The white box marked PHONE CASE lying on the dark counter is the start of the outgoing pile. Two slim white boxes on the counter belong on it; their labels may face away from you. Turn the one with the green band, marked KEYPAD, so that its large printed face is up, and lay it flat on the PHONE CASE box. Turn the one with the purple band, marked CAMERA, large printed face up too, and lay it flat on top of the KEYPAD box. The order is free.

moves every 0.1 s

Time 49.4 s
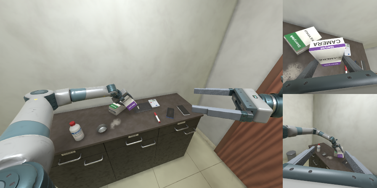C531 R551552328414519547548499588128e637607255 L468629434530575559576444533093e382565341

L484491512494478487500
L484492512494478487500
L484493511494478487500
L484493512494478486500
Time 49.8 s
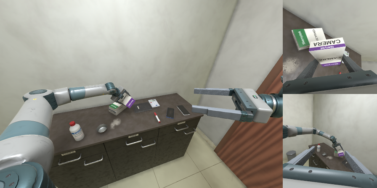C531 R551552328414519547548499588128e637607255 L462627438526576560557438554093e381564341

L483495512494478486500
L483495512495479485500
L483496512495479485500
L484496512495479484500
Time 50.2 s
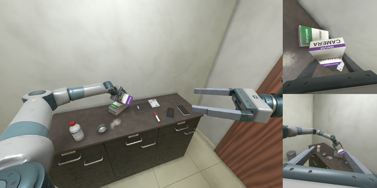C531 R551552328414519547548499588128e637607254 L457626442525575561532434568093e381565341

L484498512494480484500
L484499512494480483500
L484499512495481483500
L484501511495481482500
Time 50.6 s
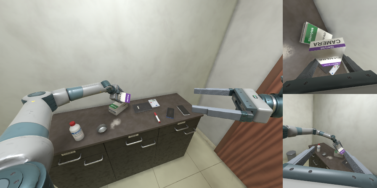C531 R551552328414519547548499588128e637607254 L452626446525575562504436576093e380567340

L484501512494482482500
L485502511494482482500e502502502
L485503511494482481500
L486505511493482481500
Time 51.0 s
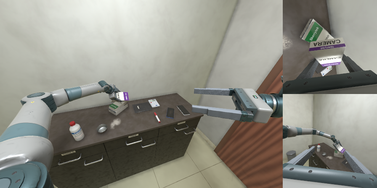C531 R551552328414519547548499588128e637607254 L447627450528573562476443579093e380567339

L486507511493483481500
L487508510493483481500
L487509510493483481500
L488509509492483481500
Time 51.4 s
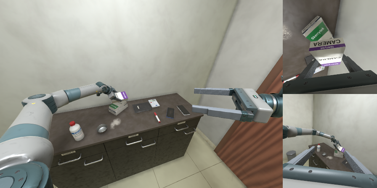C531 R551552328414519547548499588128e637607255 L443631454532572561450458576093e380569339

L489511508492484481500
L490512507492484481500
L491514506492484482500
L492514506491484482500
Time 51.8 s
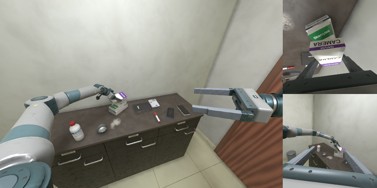C531 R551552328414519547548499588128e637607255 L439635457536571560431477568093e380572339

L494514505492486483500
L495514503492487485500
L496517502494489487500
L497518502495491490500
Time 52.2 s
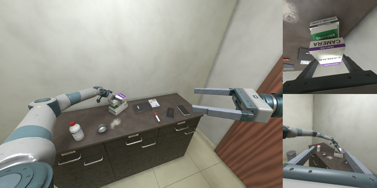C531 R551552328414519547548499588128e637607254 L438640459539570560419495559093e382575340

L497519501
L499517500498497496500
L499512499
hold
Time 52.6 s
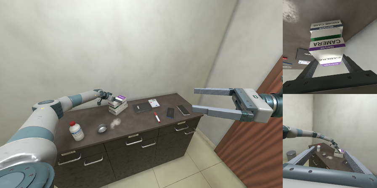C531 R551552328414519547548499588128e637607254 L437646459540570559417500556093e383579340

hold
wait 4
L501497499
hold
hold
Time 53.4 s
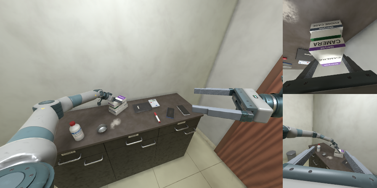C531 R551552328414519547548499588128e637607254 L437646459540570559417500556093e384579340

L501497498
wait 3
L501499498
L501501498
L501503498
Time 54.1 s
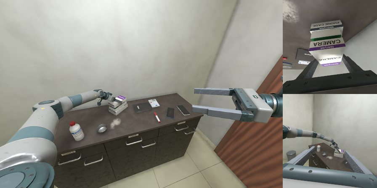C531 R551552328414519547548499588128e637607254 L437647459540570559417500556093e383579340

L500504499
L500504499
L500504499
L501504498
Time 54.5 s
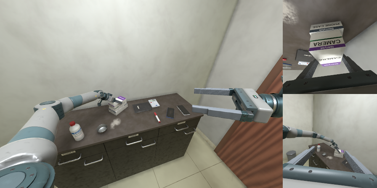C531 R551552328414519547548499588128e637607254 L437649459540570559417500556093e384580340

L501504498
L501504498
L501505498
L501498498
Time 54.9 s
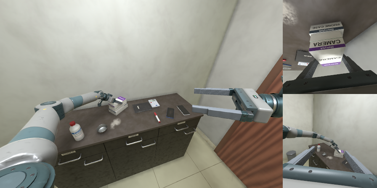C531 R551552328414519547548499588128e637607255 L437650460540570560417500556093e384581341

hold
hold
hold
hold
hold
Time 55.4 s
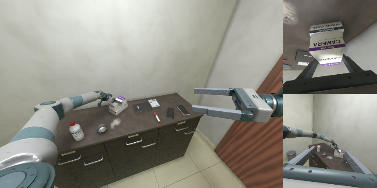C531 R551552328414519547548499588128e637607255 L437649459540570559417500556093e384581340

L501498498500500500535
hold
hold
L500498499
hold
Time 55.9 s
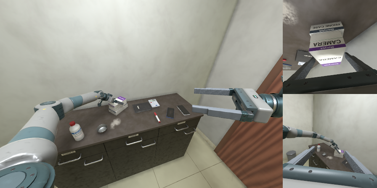C531 R551552328414519547548499588128e637607255 L437649459540570559417500556128e384580340

hold
hold
L498488495
L496476490
L492460485
